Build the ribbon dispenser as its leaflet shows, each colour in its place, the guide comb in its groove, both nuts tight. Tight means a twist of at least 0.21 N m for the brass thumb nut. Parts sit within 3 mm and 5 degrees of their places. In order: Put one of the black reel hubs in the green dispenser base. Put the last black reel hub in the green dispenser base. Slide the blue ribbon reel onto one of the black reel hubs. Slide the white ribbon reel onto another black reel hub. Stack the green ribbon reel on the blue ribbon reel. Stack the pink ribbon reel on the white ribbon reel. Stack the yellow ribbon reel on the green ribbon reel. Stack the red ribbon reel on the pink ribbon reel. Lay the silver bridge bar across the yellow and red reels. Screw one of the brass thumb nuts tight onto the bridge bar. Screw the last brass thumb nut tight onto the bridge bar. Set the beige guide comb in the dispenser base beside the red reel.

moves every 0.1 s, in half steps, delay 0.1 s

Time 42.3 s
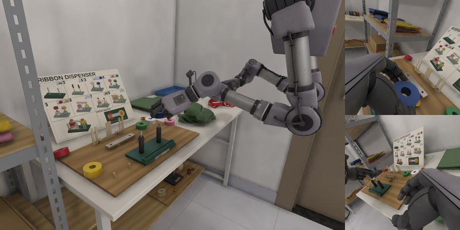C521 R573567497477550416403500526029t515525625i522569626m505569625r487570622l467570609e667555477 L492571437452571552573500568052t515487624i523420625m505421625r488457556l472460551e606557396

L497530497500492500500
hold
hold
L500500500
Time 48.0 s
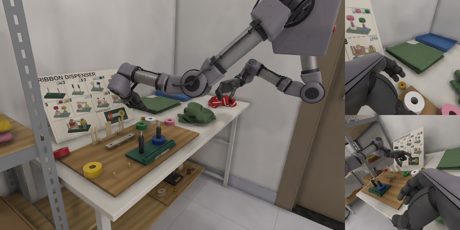C521 R573567497477550416403500526029t515525625i522569626m505569625r487570622l467570609e667555477 L467584494558576529543501410074t515497624i525409625m505409625r489460566l473462560e521532430

L498534507498502501500
hold
hold
hold
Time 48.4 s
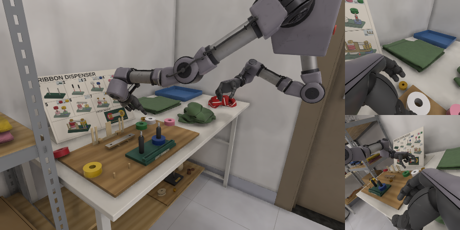C521 R573567497477550416403500526029t515525625i522569626m505569625r487570622l467570609e667555477 L466589496558577527542500409074t515497624i525409625m505409625r489460566l473462560e519529433

L510516503
L518530508
L528540511
L528542513
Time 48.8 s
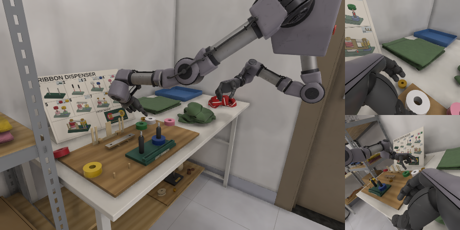C521 R573567497477550416403500526029t515525625i522569626m505569625r487570622l467570609e667555477 L470594497558577527542500409074t515497624i525409625m505409625r489460566l473462560e521530434

L523536510
L521532509t500499500i500502500m500502500
L516526509t500495500i500505500m500505500
L514522508m500505500
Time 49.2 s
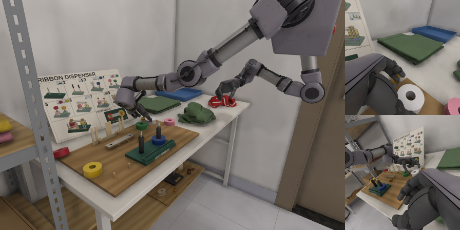C521 R573567497477550416403500526029t515525625i522569626m505569625r487570622l467570609e667555477 L474600499558577527542500409072t515497624i524410625m505410625r489460566l473462560e522532436

L508512503t500495500i500505500m500505500
Lt500496500i500505500m500505500
Lt500496500i500505500m500505500
Lt500496500i500505500m500505500
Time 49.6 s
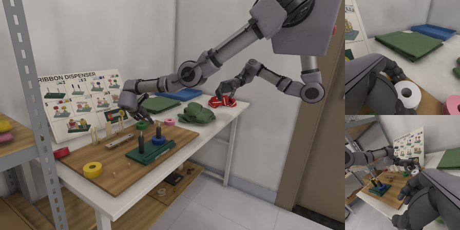C521 R573567497477550416403500526029t515525625i522569626m505569625r487570622l467570609e667555477 L475603500558577527542500409059t515491624i524418625m505417625r489460566l473462560e523532436

Lt500496500i500505500m500505500
Lt500496500i500505500m500505500
Lt500501500i500499500m500505500
Lt500498500i500501500m500501500
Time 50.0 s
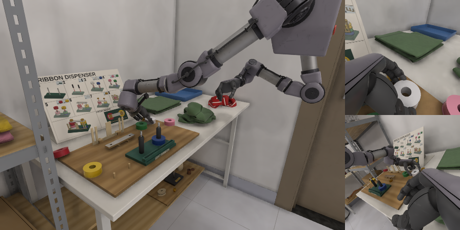C521 R573567497477550416403500526029t515525625i522569626m505569625r487570622l467570609e667555477 L475603500558577527542500409054t515490625i523420625m505421625r489460566l473462560e523532436

Lt501493500i500503500m500502500r500500499l500500499
L500498500t501487499i500506499m500504499r500500497l500500497
Lt501485499i500506500m500505499
L499482498500498500500i499508499m500507498r500500497
L498460494500496500500r500500497l500500498
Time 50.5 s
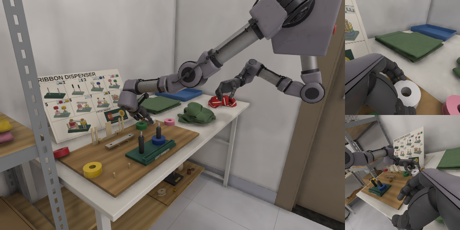C521 R573567497477550416403500526029t515525625i522569626m505569625r487570622l467570609e667555477 L475602500558577527542500409052t515487625i523421626m505421625r489460563l473462557e524534435

L501458474500486500500l500500498
L503468452500474500500t501486498r500500497l500500498
L506478438499466498500m500506499l500500498
L506480438501462497500r500499497l500499498
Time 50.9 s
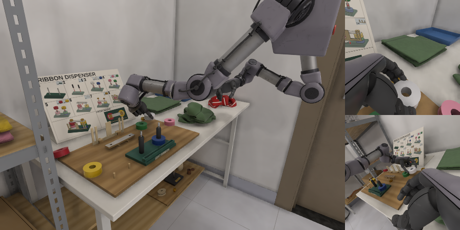C521 R573567497478550416403500526029t515525625i522569626m505569625r487570622l467570609e667555478 L475594493554577534554500416051t515488625i523421625m505422625r489460560l473462555e536547421

L504480443502462499500
L504482443502462499500
L504484443502462499500r500499498l500499498
L505484447500462500500
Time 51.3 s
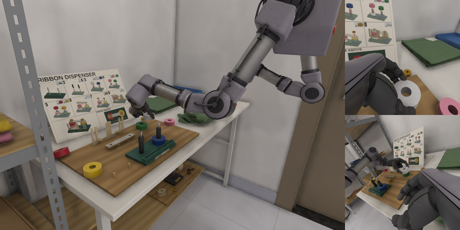C521 R573567497478550416403500526029t515525625i522569626m505569625r487570622l467570609e667555478 L476590480541577549577500437051t515488624i523421625m505422625r488459557l473461553e547554403

L504482449500462500500
L504484449502464499500
L504484449502464499500
L504484449500462500500
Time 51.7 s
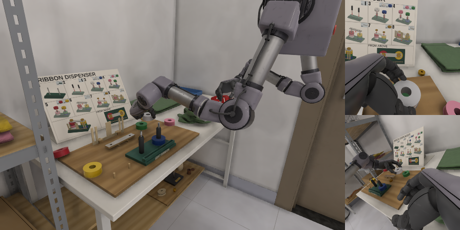C521 R573567497478550416403500526029t515525625i522569626m505569625r487570622l467570609e667555478 L476586470528577558590500457051t515488624i523421625m505422625r488458556l472461551e557556390

L505484451500462500500
L505486453500464500500
L505486453500464500500
L504484454500464500500
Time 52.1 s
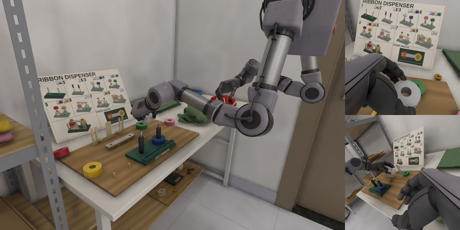C521 R573567497478550416403500526029t515525625i522569626m505569625r487570622l467570609e667555478 L476582458508577563599500487051t515488624i523421625m505422625r488458556l472461551e567556382

L504484455500464500500
L504486455500462500500
L505486453500462500500
L505486453500462500500
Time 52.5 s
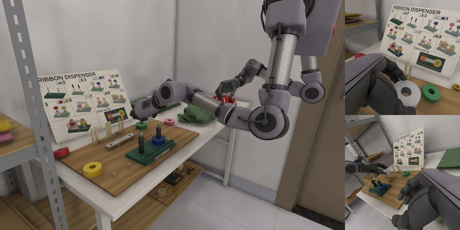C521 R573567497477550416403500526029t515525625i522569626m505569625r487570622l467570609e667555478 L476579450493577564599500511051t515488624i523421625m505422625r488458556l472461551e575555378

L503484452500462500500
L504484454500462500500
L505484451498462501500
L505484451500464500500
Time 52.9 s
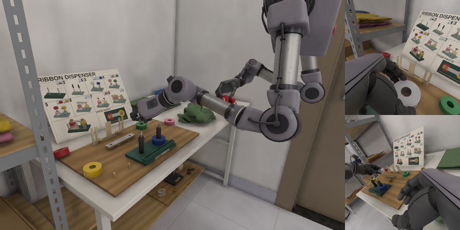C521 R573567497477550416403500526029t515525625i522569626m505569625r487570622l467570609e667555478 L477576439476577559592500538051t515488624i523421625m505422625r488458556l472461551e580554375

L504484449500462500500
L501484448500462500500
L504484449500462500500
L503484447498462501500
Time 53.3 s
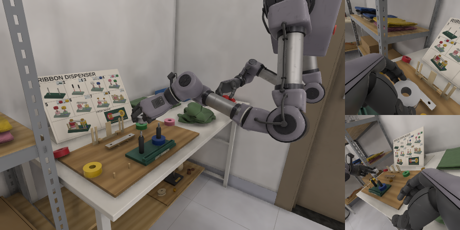C521 R573567497477550416403500526029t515525625i522569626m505569625r487570622l467570609e667555477 L477572428460576551579500562051t515488624i523421625m505422625r488458556l472461551e582553373

L503490445497462499500
L501500448499464498500
L501518463500476500500
L502536482500488500500
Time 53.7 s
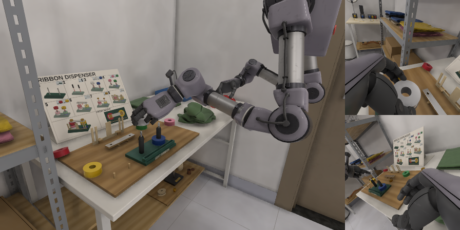C521 R573567497477550416403500526029t515525625i522569626m505569625r487570622l467570609e667555477 L477571416448576538559500581051t515488624i523421625m505422625r488458556l472461551e582553371

L502530493
L499514498
L499502498497500499500
L500500500
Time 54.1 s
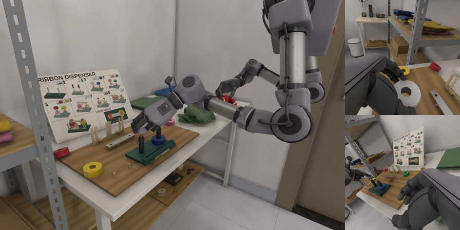C521 R573567497477550416403500526029t515525625i522569626m505569625r487570622l467570609e667555477 L477575415447577537558500582051t515488624i523421625m505422625r488458556l472461551e584553372

L501500502500500500500
hold
L501512502
L501528504499500498500
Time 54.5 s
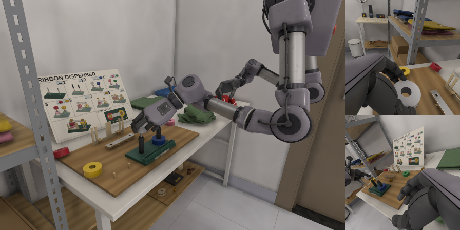C521 R573567497477550416403500526029t515525625i522569626m505569625r487570622l467570609e667555477 L477575415447577537557500582051t515488624i523421625m505422625r488458556l472461551e584553373

L501536504
L500536500501500497500
L499534498
L500534500
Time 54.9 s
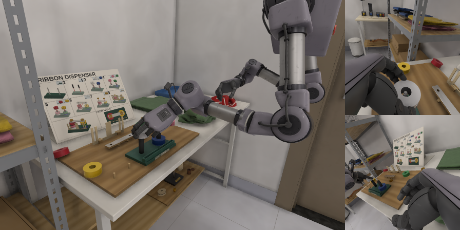C521 R573567497477550416403500526029t515525625i522569626m505569625r487570622l467570609e667555477 L477583415449577537557499582051t515488624i523421625m505422625r488458556l472461551e586554375

L500544500
L500556500
L502556499
L502544499
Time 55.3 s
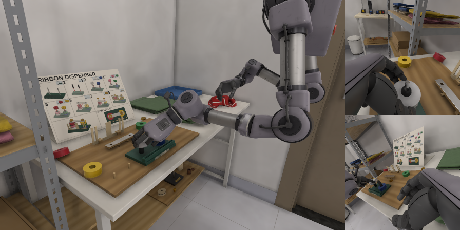C521 R573567497477550416403500526029t515525625i522569626m505569625r487570622l467570609e667555477 L477593415449578537557499582051t515488624i523421625m505422625r488458556l472461551e588555378

L500532500
L500526500t501488499i500506499m500505499r500499500l500499500
L501516502500498500500t500495500i500503500m500502500
L501506502500496500500t500501500i500499500m500499500r500501500l500501500
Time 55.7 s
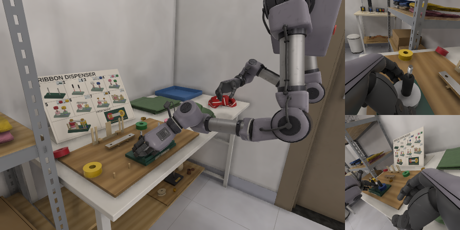C521 R573567497477550416403500526029t515525625i522569626m505569625r487570622l467570609e667555477 L478599415448577537557499582052t515488624i523421625m505422625r488457556l472460551e588556380

Lr500501500l500501500
Li500499500m500499500
Lt500501500i500499500m500498500
Lt500502500i500498500m500497501
Lt500506500i501494500m500491501r500500502l500500502
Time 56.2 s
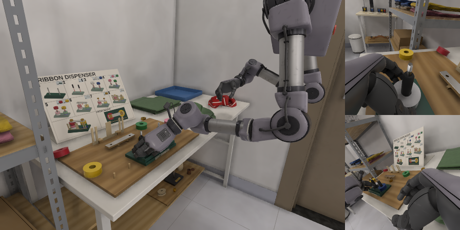C521 R573567497477550416403500526029t515525625i522569626m505569625r487570622l467570609e667555477 L477600416448577536556499583055t515490624i524419625m505421624r488458556l472461551e588556381

Lt500505500i501494500m500489501r500501505l500501505
Lt500502500m500488501r500501505l500502505
Lm500490501r500501506l500501505
L501490497m500492501r500501505l500500504
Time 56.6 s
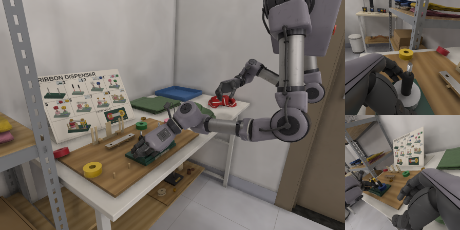C521 R573567497477550416403500526029t515525625i522569626m505569625r487570622l467570609e667555477 L478599416448577536556500583066t515494624i524413625m505412625r489459562l473463557e588556381

L502466499
L498436507500502500500m500501500r500500502
L495412519501506502500m500505500
L492412542503514503500t500504500i500496500m500501500r500500501
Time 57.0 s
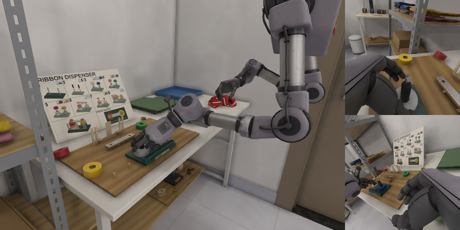C521 R573567497477550416403500526029t515525625i522569626m505569625r487570622l467570609e667555477 L477585418448577538559500581067t515494624i524413625m505410626r489460566l473462559e587556379

L490430568505522502500m500499500
L488452590506528504500
L485472605507534506500
L483486607509536507500i500499500
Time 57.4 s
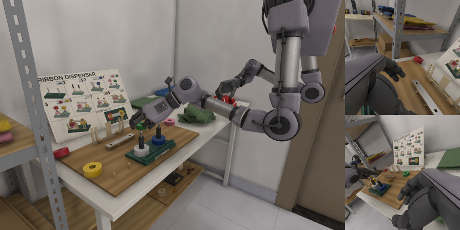C521 R573567497477550416403500526029t515525625i522569626m505569625r487570622l467570609e667555477 L475576435455574549572498569073t515497624i524409625m505408626r489460566l473462559e585559390

L483492607509538507500
L484498609509538507500
L482502610509536507500
L484520596508532505500
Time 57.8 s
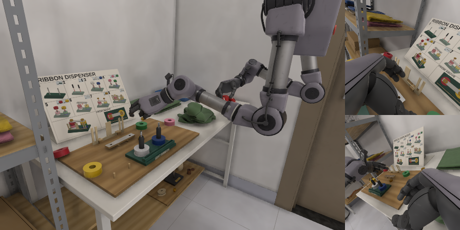C521 R573567497477550416403500526029t515525625i522569626m505569625r487570622l467570609e667555477 L472575459466568565588499547074t515498624i525409625m505408626r489460566l473462559e582561406

L486550580506528504500
L492566552503518503500
L499562524503508501500
L502544506
